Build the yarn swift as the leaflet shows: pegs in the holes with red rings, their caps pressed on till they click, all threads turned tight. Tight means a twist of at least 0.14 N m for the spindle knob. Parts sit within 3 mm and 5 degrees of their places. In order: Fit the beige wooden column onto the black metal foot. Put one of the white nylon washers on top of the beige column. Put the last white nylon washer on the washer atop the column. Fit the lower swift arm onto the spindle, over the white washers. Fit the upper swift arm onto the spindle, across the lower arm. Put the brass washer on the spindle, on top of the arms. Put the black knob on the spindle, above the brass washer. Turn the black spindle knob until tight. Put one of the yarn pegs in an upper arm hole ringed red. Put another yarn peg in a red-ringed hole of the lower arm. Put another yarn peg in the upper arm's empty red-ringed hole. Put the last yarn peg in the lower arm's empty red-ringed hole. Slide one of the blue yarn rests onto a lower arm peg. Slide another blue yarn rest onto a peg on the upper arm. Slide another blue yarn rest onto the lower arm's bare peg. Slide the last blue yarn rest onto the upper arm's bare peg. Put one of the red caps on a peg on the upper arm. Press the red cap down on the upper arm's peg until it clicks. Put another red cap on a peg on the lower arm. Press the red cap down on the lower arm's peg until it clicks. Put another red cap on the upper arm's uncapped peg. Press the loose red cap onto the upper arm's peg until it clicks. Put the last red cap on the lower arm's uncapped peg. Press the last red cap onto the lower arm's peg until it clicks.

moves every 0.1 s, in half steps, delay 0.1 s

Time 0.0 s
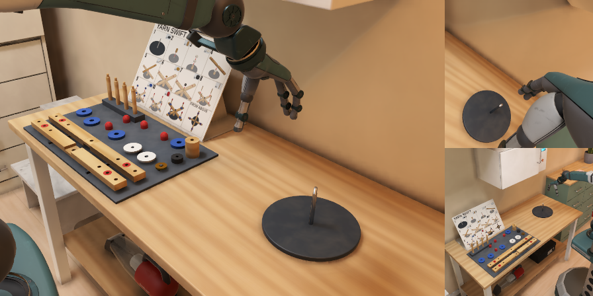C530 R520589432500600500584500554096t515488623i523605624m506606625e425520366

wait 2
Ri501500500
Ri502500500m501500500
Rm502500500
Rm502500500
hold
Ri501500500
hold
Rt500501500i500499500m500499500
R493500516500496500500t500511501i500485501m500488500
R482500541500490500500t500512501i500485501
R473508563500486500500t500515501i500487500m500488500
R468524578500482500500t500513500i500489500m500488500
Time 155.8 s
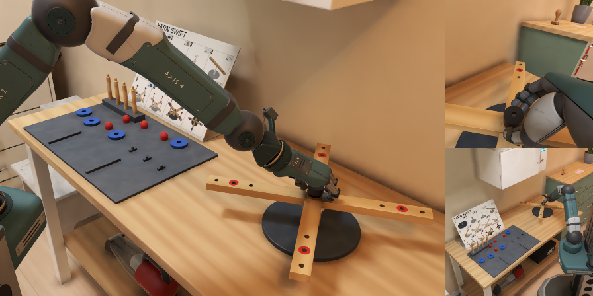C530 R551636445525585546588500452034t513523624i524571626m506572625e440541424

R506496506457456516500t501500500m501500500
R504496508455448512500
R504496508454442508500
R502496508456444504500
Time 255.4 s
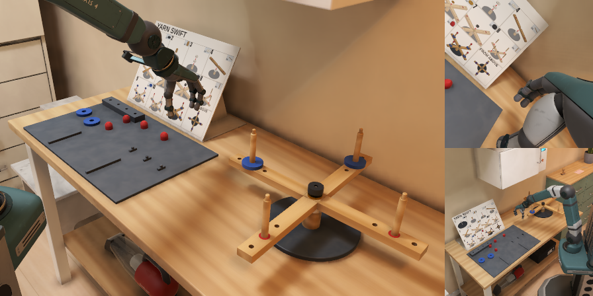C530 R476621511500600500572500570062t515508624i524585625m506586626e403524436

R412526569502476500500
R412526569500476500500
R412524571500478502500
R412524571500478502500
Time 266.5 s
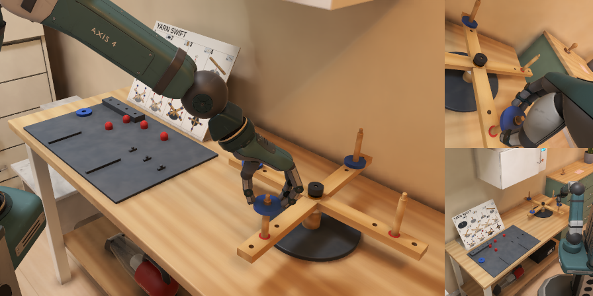C530 R522622414500600500600500495042t515517625i523572625m506575626e415526416

R500554500
R500552500
R500546500
R498538500
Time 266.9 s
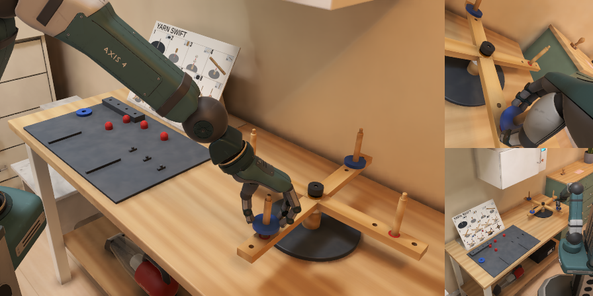C530 R522633414500600500600500495042t515517625i523572625m506575626e421528415

R498526500
R500514500
hold
hold
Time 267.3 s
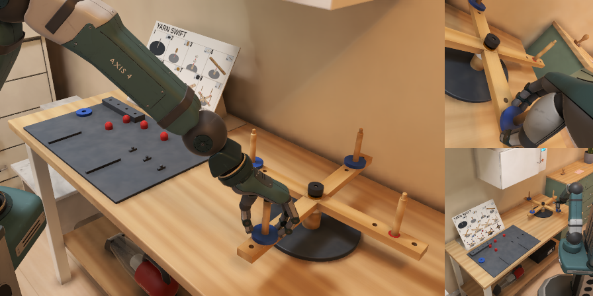C530 R522638414500600500600500495042t515517625i523572625m506575626e424530415

hold
R492500506500498500500
R483500515
R477500523500496500500
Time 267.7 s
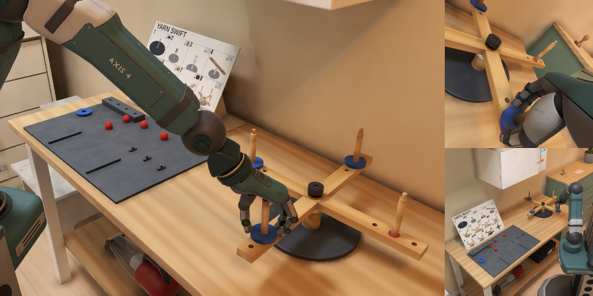C530 R521638415501600500600499496042t515517625i523572625m506575626e424530415

R477500527500494500500
R478500531500494500500
R478498535500492500500
R478500537500492500500
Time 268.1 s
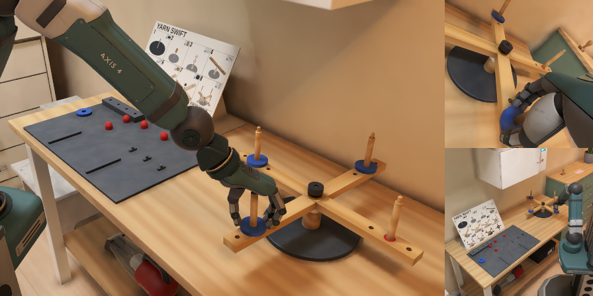C530 R516638420501600500600499500042t515517625i523572625m506575626e420528417

R480500537500492500500
R482500537500492500500
R484500537500492502500
R488500533500494502500
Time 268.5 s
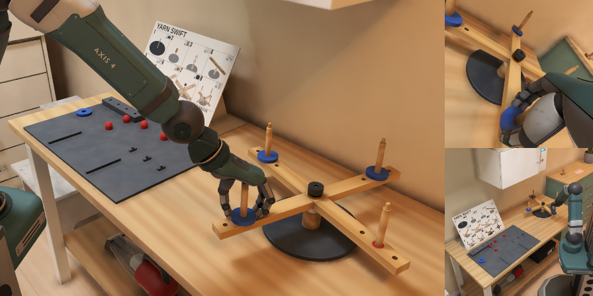C530 R511638429501600500600499507042t515516625i523572625m506575626e417527419

R491500526500494500500
R495500516
hold
hold
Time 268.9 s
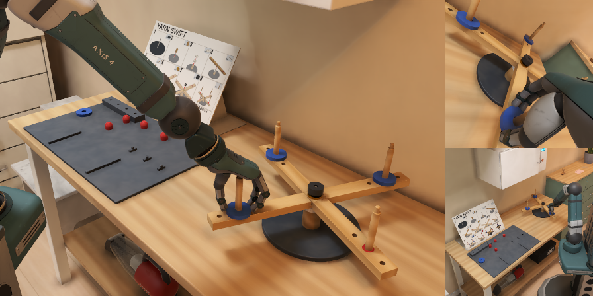C530 R510638433501600500599499510042t515516625i523572625m506575626e416526420

hold
R502500502t500503500m500497500
Rt500501500m500500501
Rt500498500i500502500m500503500
Rt500496500i500505500m500505500
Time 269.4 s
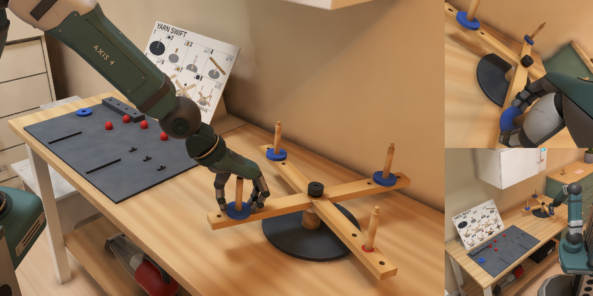C530 R510638433501600500599499510043t515515625i523571625m506575627e416526420

Rt500491500i500513500m500512499
Ri500512500m500511499
Rt500496500m500507499
Rt501500500m500501500
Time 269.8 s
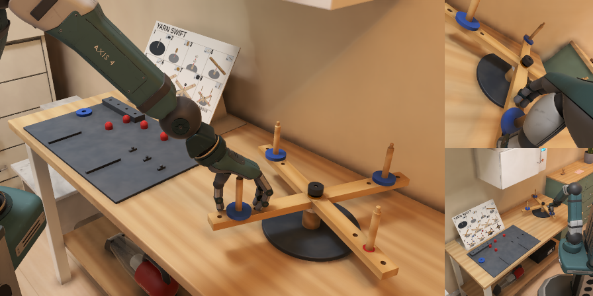C530 R510638433501600500599499510063t515507625i523584625m506586625e416526420

Rm500499500
hold
R500486500t500501500m500499500
R500464500
R498440500
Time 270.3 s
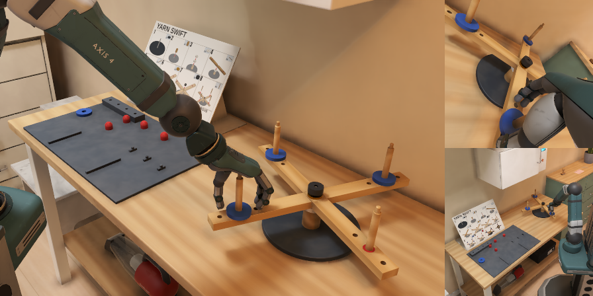C530 R510636433501600500599499510062t515508625i523585625m506586625e416526420

R500420500
R498406502
R494402506
R479424525500494500500
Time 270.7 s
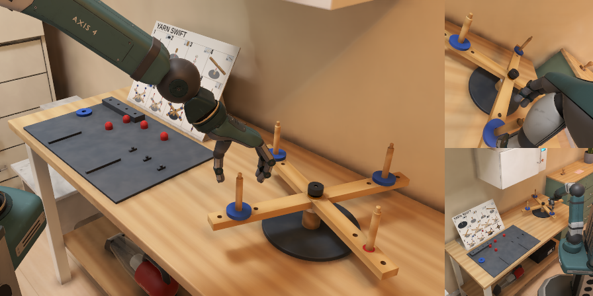C530 R510621433501600500599499510062t515508625i523585625m506585625e406523419

R457464556500486500500
R440498577500480502500
R436512583500478502500
R434518586500476500500
